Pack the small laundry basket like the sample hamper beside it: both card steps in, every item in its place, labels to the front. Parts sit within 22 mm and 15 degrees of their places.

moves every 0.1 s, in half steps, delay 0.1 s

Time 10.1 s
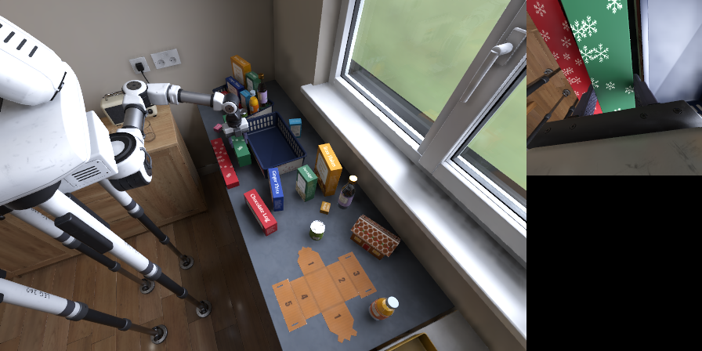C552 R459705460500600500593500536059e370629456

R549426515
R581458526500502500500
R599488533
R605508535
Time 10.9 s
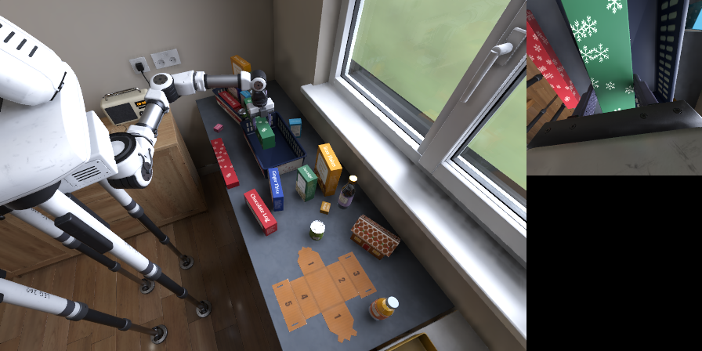C552 R491690471499600499593501536059e402626456

R584514529
R561510522
R533506513
R511504506
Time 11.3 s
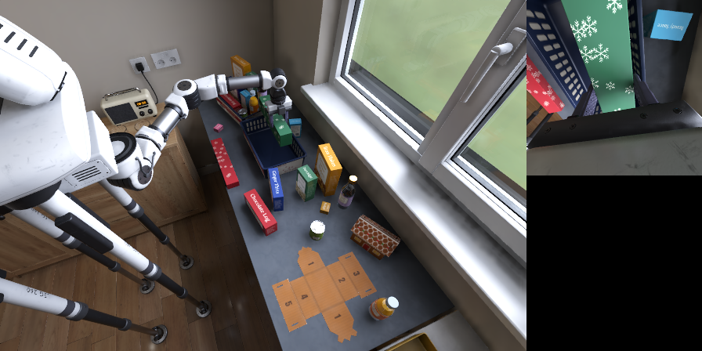C552 R509693477499600499593501536059e423631451

hold
hold
R508502479500498500500
R516504455500496500500
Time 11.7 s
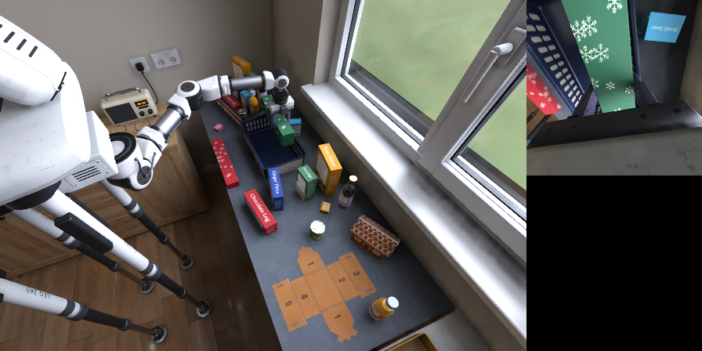C552 R510693477500600500593500536059e424631450

R525508435500494500500
R526518433500492500500
R516542455500494500500
R505566482
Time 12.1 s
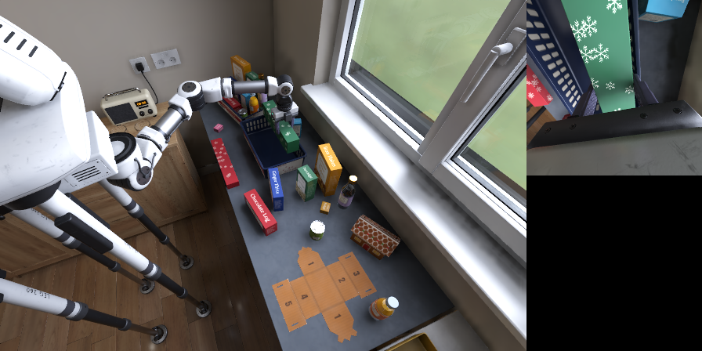C552 R515695465500600500592500540059e426631450

R501578497
R500576500
R498568501
R500556500
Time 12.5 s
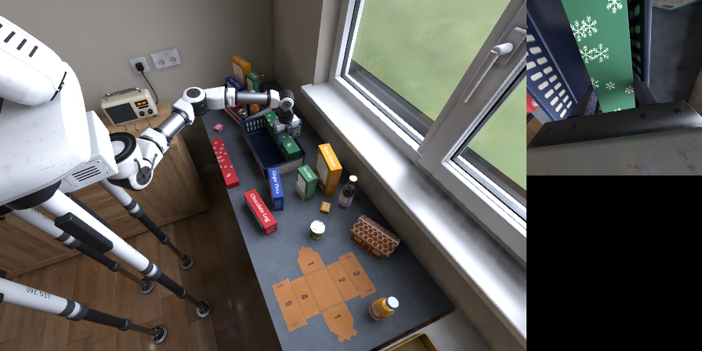C552 R515710463500600500591500541059e427639450

R501540502
R500528500500500500510
R500514500500500500508
hold
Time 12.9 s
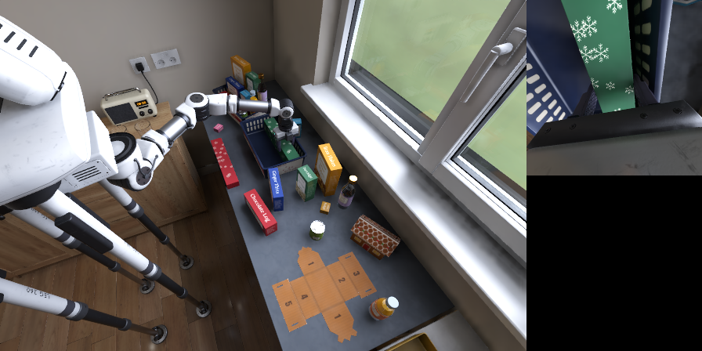C552 R515720463500600500591500541059e428644450

hold
hold
hold
hold
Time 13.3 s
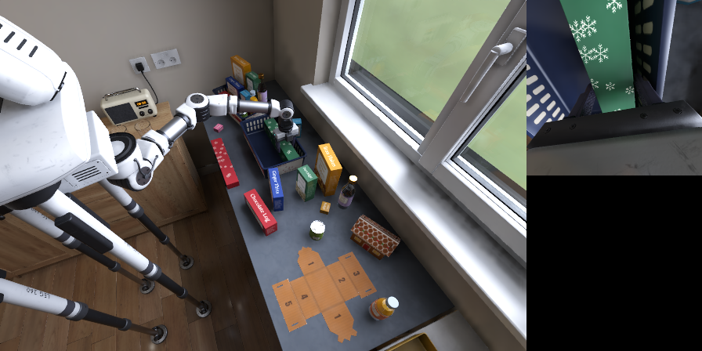C552 R515721463500600500591500541067e428644449

hold
R500480500
R498456501
R492434502
R480424500500500500516
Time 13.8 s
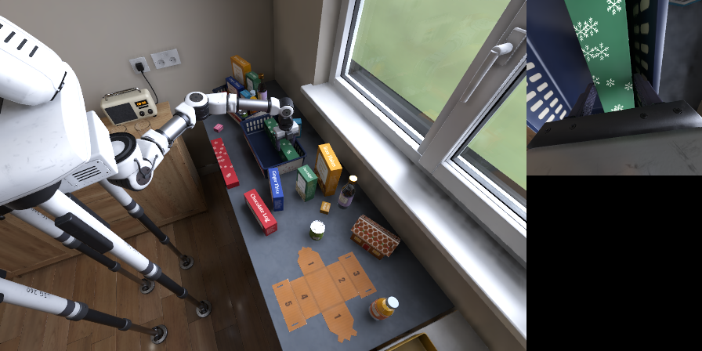C552 R515716463500600500591500541067e427642450

R452432501
R421448502
R402474502500502500500
R394494501
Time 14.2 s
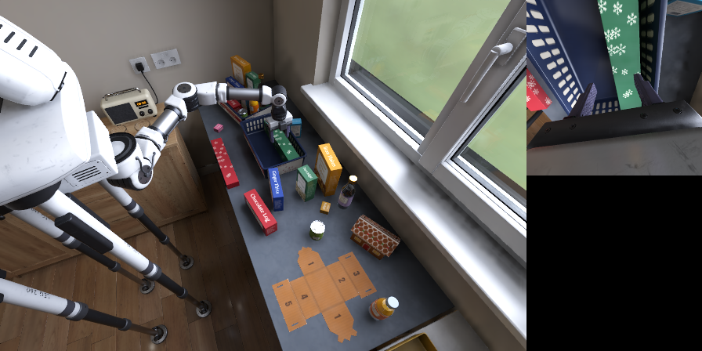C552 R506702463500600500591500541072e416633454

R393506502498502501500
R393506502499502503500
R390506501
R390506501498502501500
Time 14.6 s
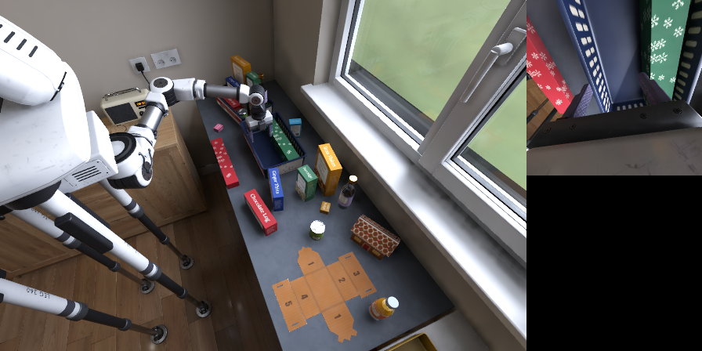C552 R483702464500600500592500539083e394630457

R393506502
R393506502500502500500
R393506502
R393506502499502503500
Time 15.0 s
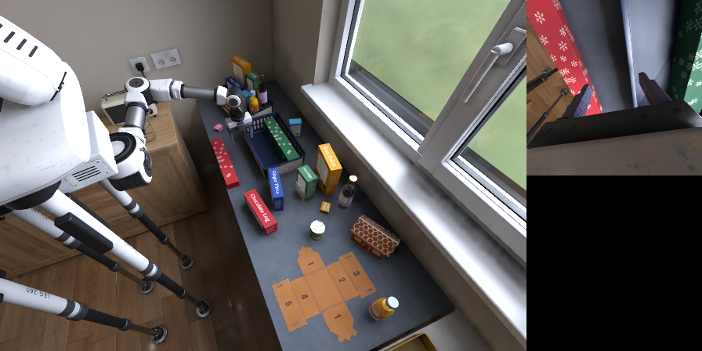C552 R460703464501600500593499538083e371628456

R393508504e403504468
R400512503500502500500e405506463
R428524501500502500500
R460534499
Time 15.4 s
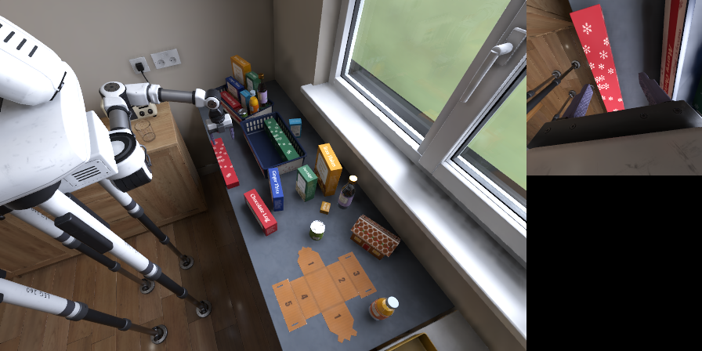C552 R438705464501600500593499537083e350628449

R487526500
hold
R500500500
R500500500
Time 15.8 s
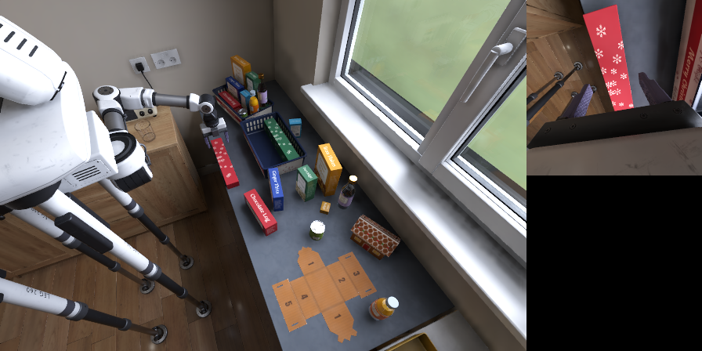C552 R432709464500600500593500536083e346630447

R501502497
R507514486
R512526470
R518542454
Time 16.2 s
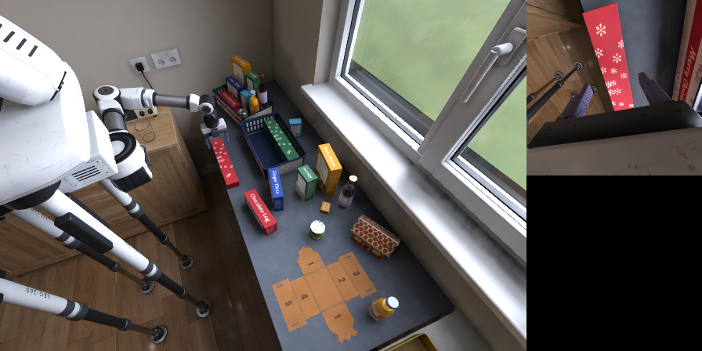C552 R433710463500600500593500536083e347630447

R522552448
R518560458
R510560475500500500485
R504550489
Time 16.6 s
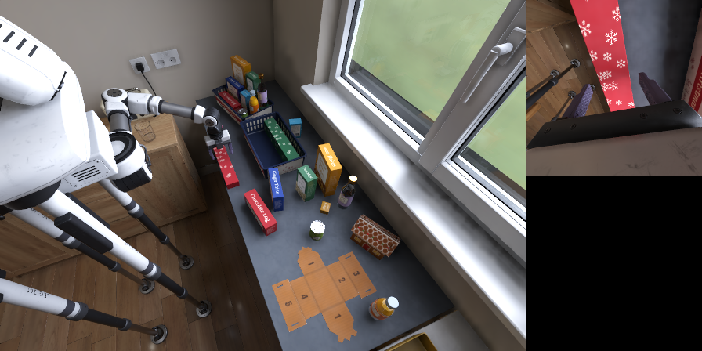C552 R437721454500600500593500536083e351635450

R501536497
R500520500
hold
hold
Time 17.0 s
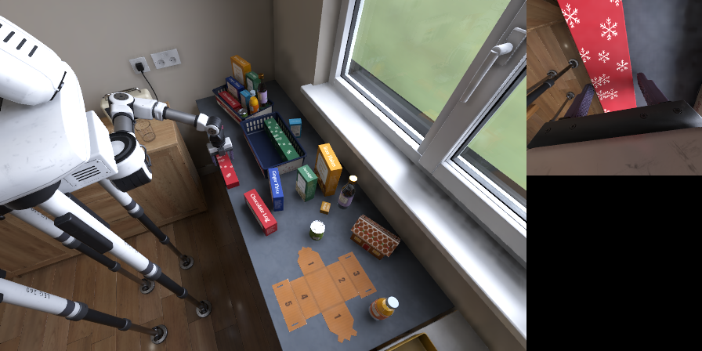C552 R437729452500600500593500536071e353640451

R498500501500500500488
hold
R500500500
hold
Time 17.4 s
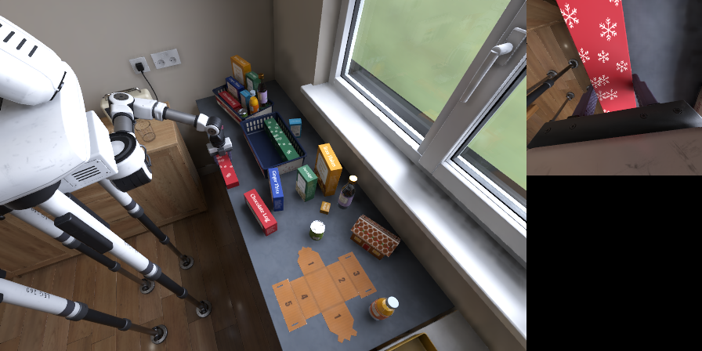C552 R437729452500600500593500536059e353640451

R500500500500500500497
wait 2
R502476499500500500495
R504450500
R513424505e504466498
R524410509
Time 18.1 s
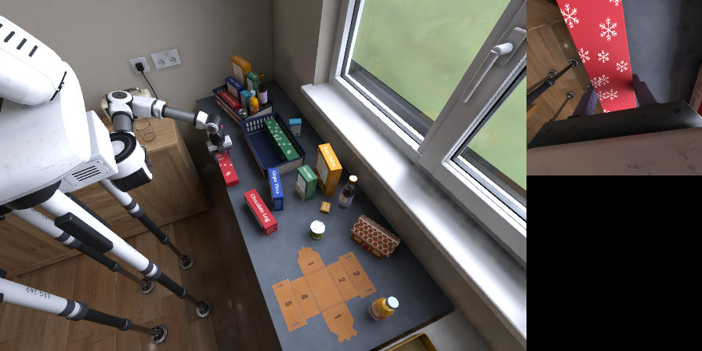C552 R438724452500600501593500536058e352637451

R544410515498500501504
R562422519
R578440525500500500500
R589458529
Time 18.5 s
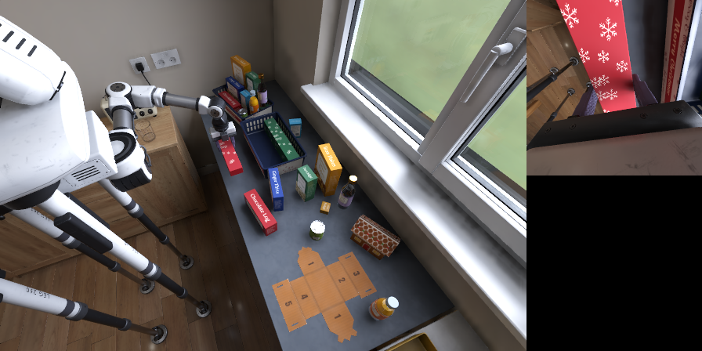C552 R446706455500600500593500536058e359629452

R596472530
R599482531
R599488533501502497500
R599490533
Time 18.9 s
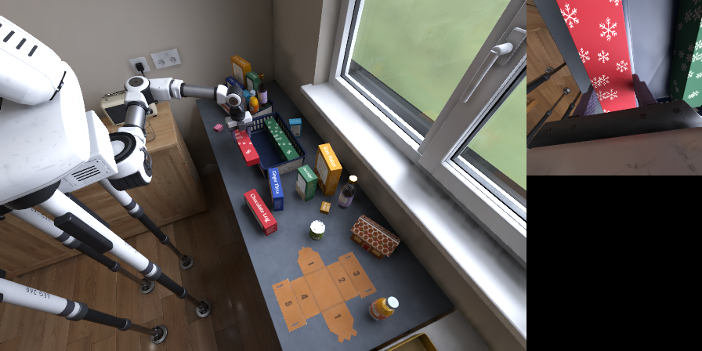C552 R466699462499600500593501536058e378627457

R599490533
R593494529
R566512522
R537528513
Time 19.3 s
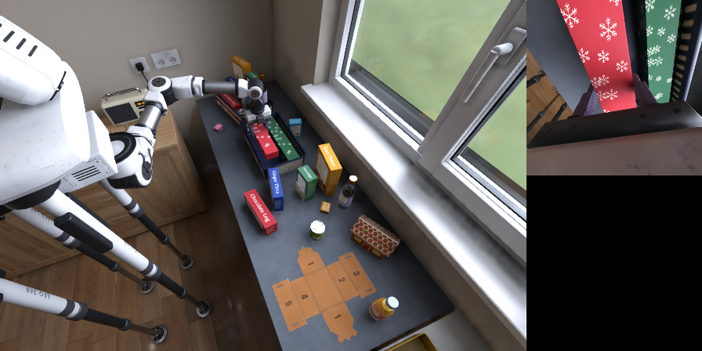C552 R487697468500600500593500536058e398629457

R514524507
R504510503
hold
hold
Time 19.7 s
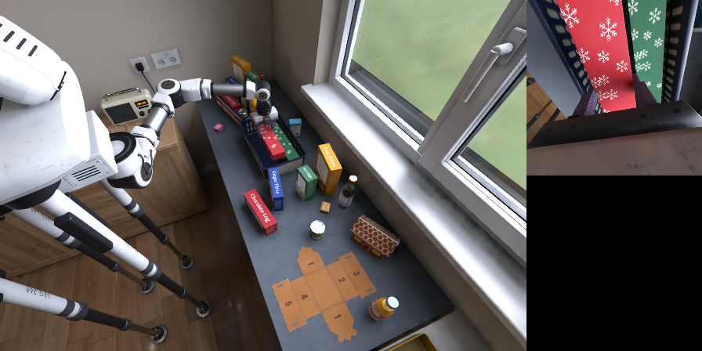C552 R492701470500600500593500535058e403632457

R496524502
R496550502
R498566501
R500570500
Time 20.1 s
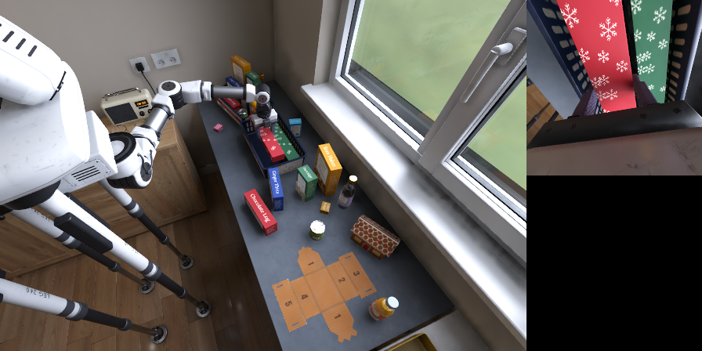C552 R491706470500600500593500536058e403635457

R500574500
R501572502
R509556505
R516540506
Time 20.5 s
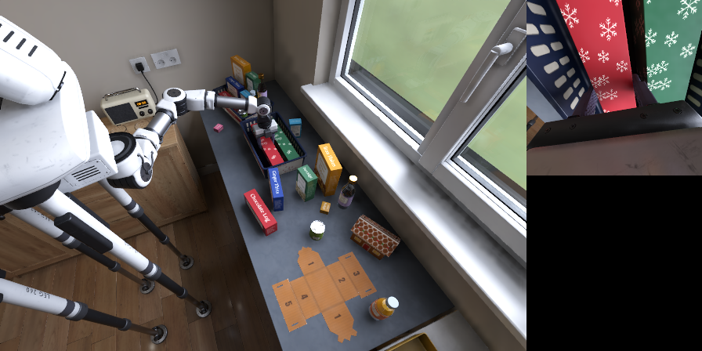C552 R491722470500600500593500536058e405642457

R516524506
R509518505500500500510
R504510503500500500508
hold
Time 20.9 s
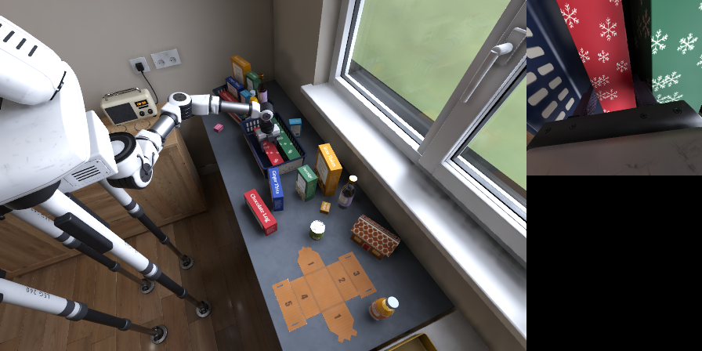C552 R494728471500600500593500536058e408646456

hold
hold
hold
hold
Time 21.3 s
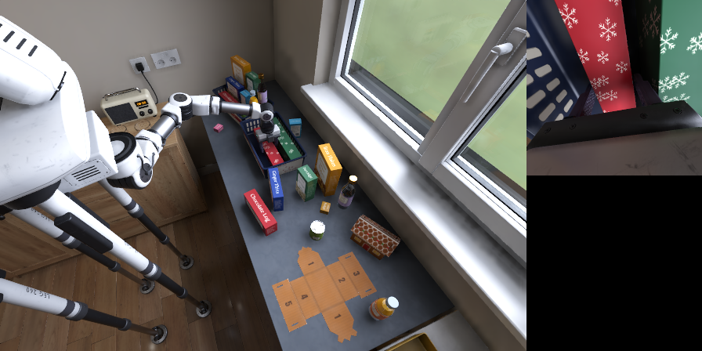C552 R494729472500600500593500536066e409647456

hold
R500480500
R500462500
R499456498
R496464495500500500460
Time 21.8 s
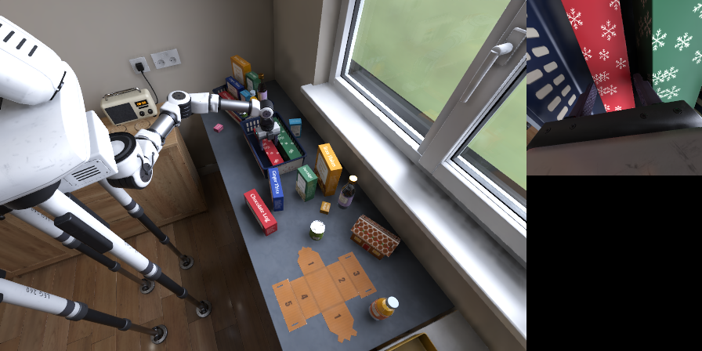C552 R494724472500600500593500536066e408645456

R484478494500500500460
R472492491500500500460
R465502488500500500460
R467506487500500500467
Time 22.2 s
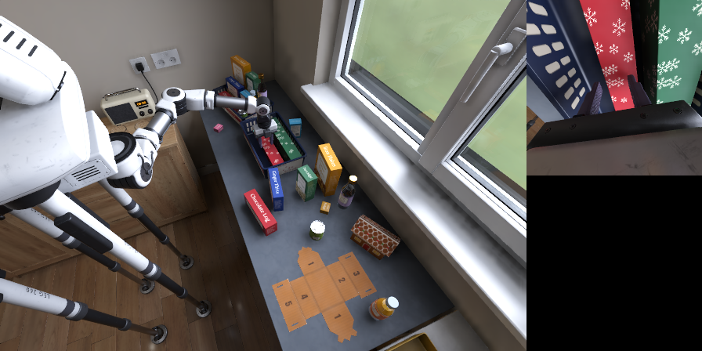C552 R490720470501600500593499536040e404641457

R481504491
hold
R500500500
R500500500499500503486
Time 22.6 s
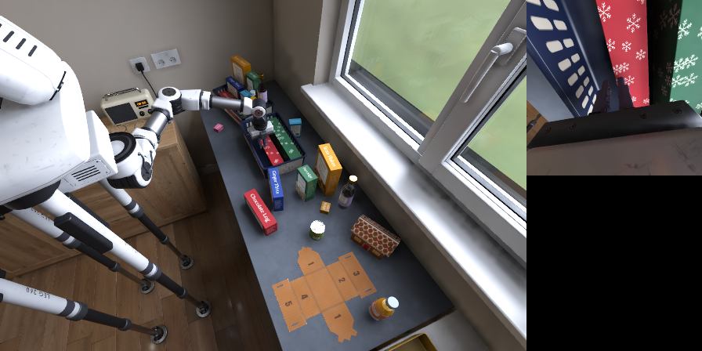C552 R487720469501600500593499536014e399641458

hold
R500500500500500500500
hold
R497502499
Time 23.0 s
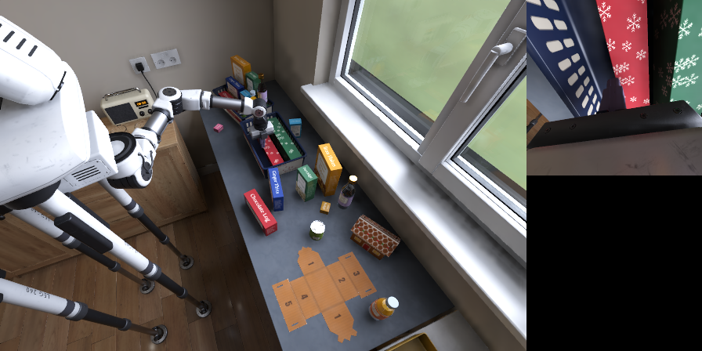C552 R487720469500600500593500536000e400641458

R487508495
R478518491
R484528494
R501534502
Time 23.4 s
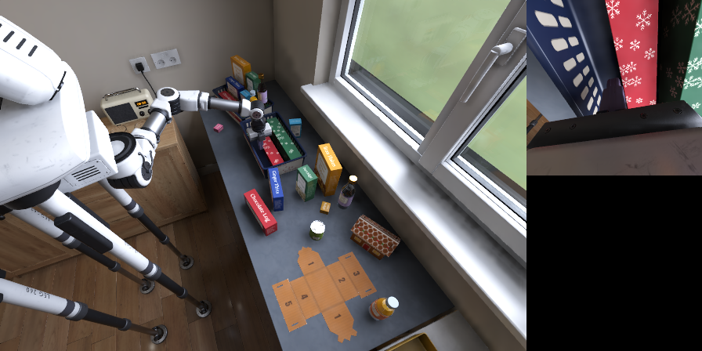C552 R484723467500600500593500536000e397641458

R519524507
R527510510
R527500510
R521498508
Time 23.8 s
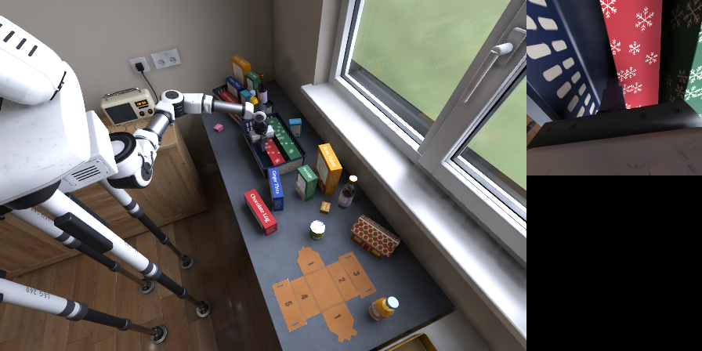C552 R487727469500600500593500536000e401644458

R511500506
hold
R500500500
hold
R500496500
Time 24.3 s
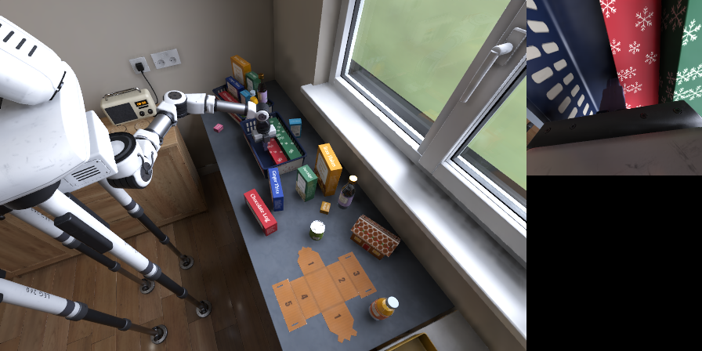C552 R489727470500600500593500536000e404645457

R500478500
R502456499
R503430492
R503412479500500500540
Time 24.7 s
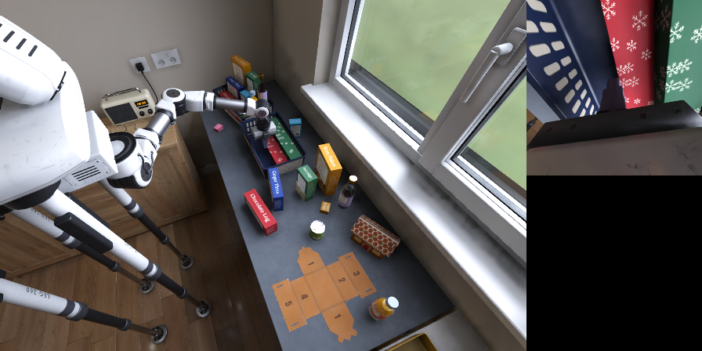C552 R490721469500600500593500536000e403642457

R506410457500502500540
R513422434500502500540
R516446413498504501540e511472495
R519470400498504501540e522486494
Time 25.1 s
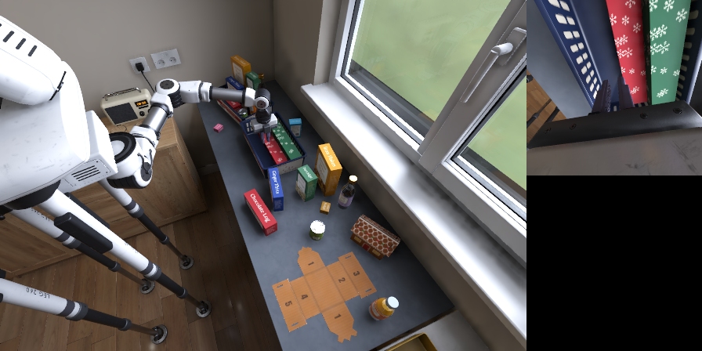C552 R492703459500600501594499535022e402632457

R520488393498504501540
R520496393500504500534
R521500390500504500500
R520500393498504501500
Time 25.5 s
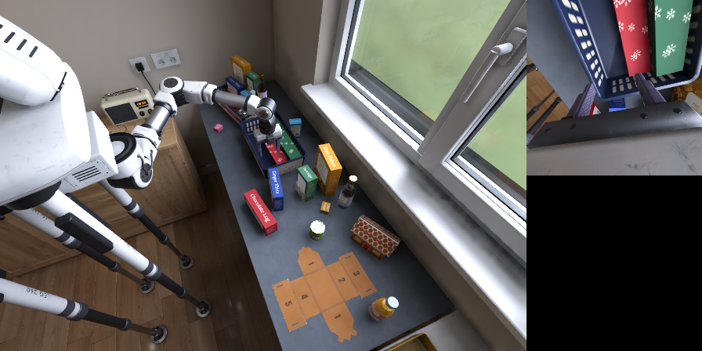C552 R496700437500600501595500532077e408629455

R522500392498504501500
R525500393500504500500
R527500392500504500500
R530500395500504500500
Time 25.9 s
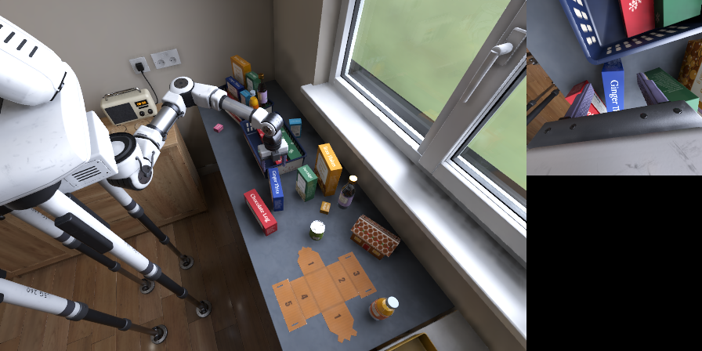C552 R501700414500600501596500529077e419628452

R533500396498504501500
R538500398498504501500
R544500400500504500500
R549498402500504500500
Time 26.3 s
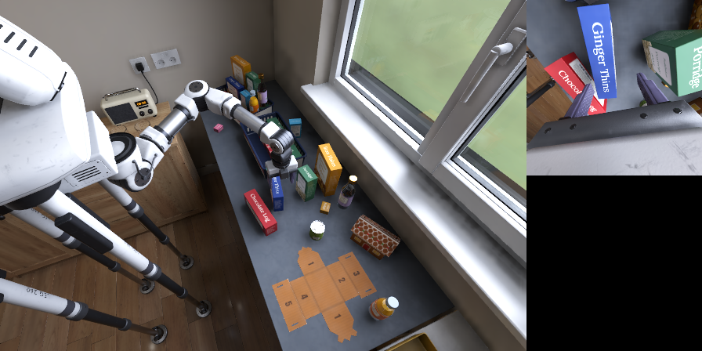C552 R509700392500600500597500526077e434628445

R555498406499504498500
R562500411499504498500
R569500417499504498500
R574500419500504500500
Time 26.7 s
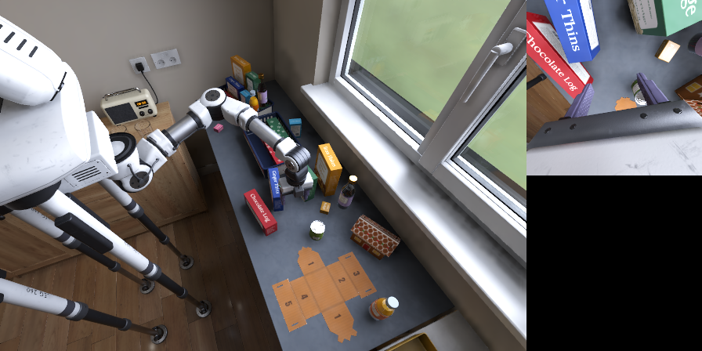C552 R521700372500600500597500523077e451629432

R576500422500504500500
R572504428499504498500
R553520449
R530534470
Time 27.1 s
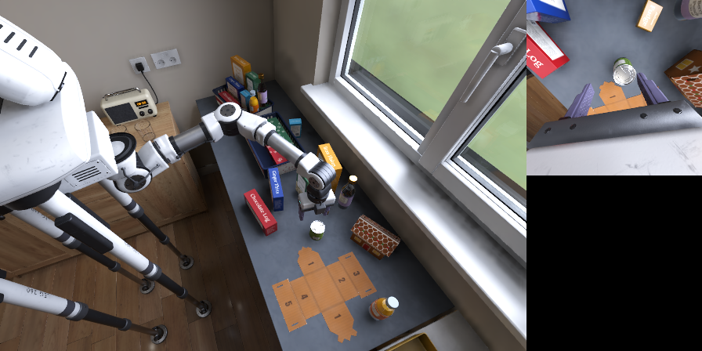C552 R536701356500600500598500521077e466632414

R513526490
hold
hold
hold
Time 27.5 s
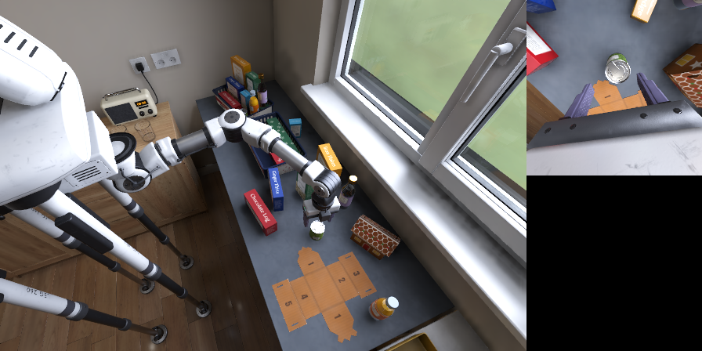C552 R539705354500600500598500521077e469635409

R506524504
R511548504
R511566504
R508568503500500500485
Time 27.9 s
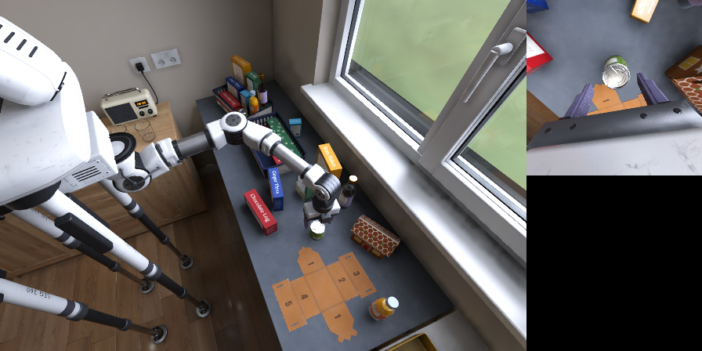C552 R540712354500600500598500521077e469638408

R503560501
R501542502
R500522500
hold
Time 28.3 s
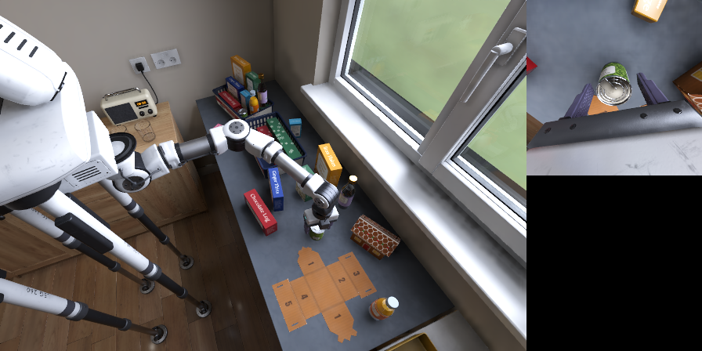C552 R541723354500600500598500521074e470644407

hold
R500500500500500500487
hold
hold
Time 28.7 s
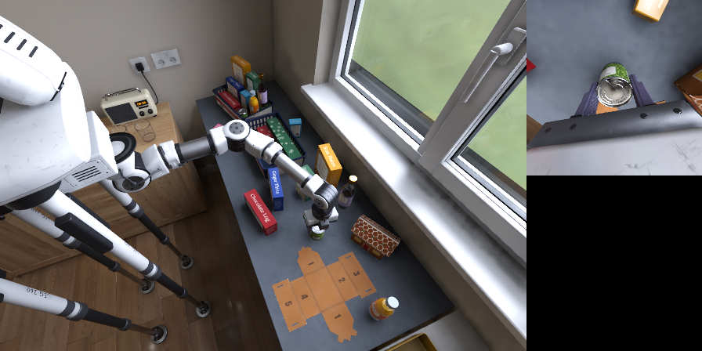C552 R541723354500600500598500521052e470645407

hold
R500500500500500500496
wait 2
R500474500500500500492
R500446500
R499414503
R496398506500498500500
